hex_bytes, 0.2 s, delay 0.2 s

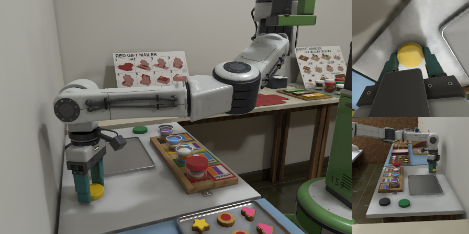R -206 357 574, 0 100 -1, 19 1 98, 58. Base. Camera 372, 0 30 96, 100 1 0

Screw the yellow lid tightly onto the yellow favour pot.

8008027CD800800800691800800800
